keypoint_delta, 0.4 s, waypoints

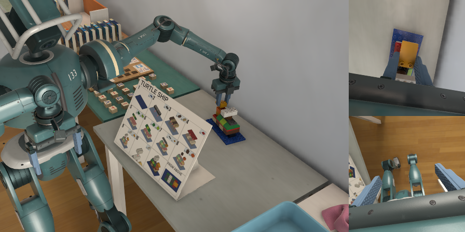R -299 683 785, 0 100 0, -73 0 -69, 110. L 218 913 1433, -6 99 14, 92 0 39, 31. Base. Camera 1795, 1 57 82, 100 -1 0

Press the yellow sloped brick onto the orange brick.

L498504500489499496513499506
